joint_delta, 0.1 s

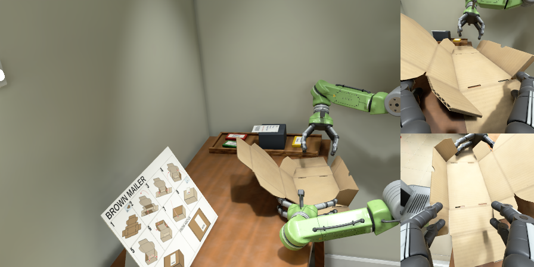R joints 21 3 80 14 99 -142 34, 538 -201 867, 0 70 -72, 98 13 13, 91, tips 19 -53 146, 18 53 147, -18 53 147, -18 -53 146. L joints 17 19 22 41 124 -132 37, 552 96 806, 1 -98 -21, -100 -1 0, 126, tips 19 92 135, 18 -92 135, -18 -91 135, -18 92 135. Torso joints 612. Base. Camera 374 1415 1638, 34 -86 -38, -94 -32 -12

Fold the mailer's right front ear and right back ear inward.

R517555430472479534521499t500499500i500500500r500500500 L497517494485502494499500t500500500i500500500m500500500r500500500 T498 B500500500
